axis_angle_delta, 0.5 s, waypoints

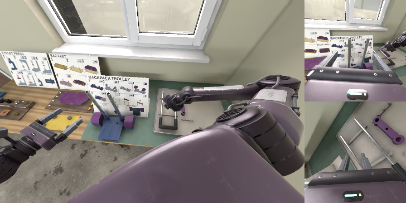R 426 -347 113, 54 -27 -80, -83 -33 -45, 36. L 465 168 327, 58 -78 -22, -80 -60 0, 110. Base. Head -30 54. Camera 117 -37 710, 51 -29 -81, -50 -87 0

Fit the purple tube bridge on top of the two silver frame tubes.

right position: -5.6 -8.9 -4.2; rotation: -0.57 0.39 0.72 33.7
left position: 0.0 0.0 0.0
base: 0.0 0.0 0.0
head: 0.1 0.0
